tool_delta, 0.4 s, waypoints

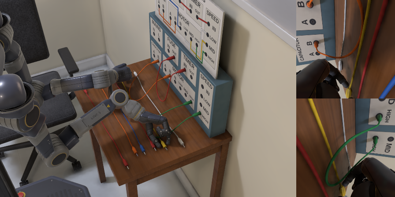R 18 1109 927, 29 64 -71, 93 -1 37, 11, tips 14 28 124, 15 65 125, 6 44 74, -10 40 66, -21 39 59. L -165 1109 1320, -26 64 72, -94 0 -35, 11, tips 14 -28 124, 15 -66 125, 6 -44 74, -10 -40 66, -21 -39 59. Base. Camera 1120, -2 69 73, 100 3 0

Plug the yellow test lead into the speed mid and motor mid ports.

R502500501500500499492t501506500i501494500m500500500r500500500l500500500 L502500502500501500493t501495500i501506500m500500501r500500500l500500499 B501500500
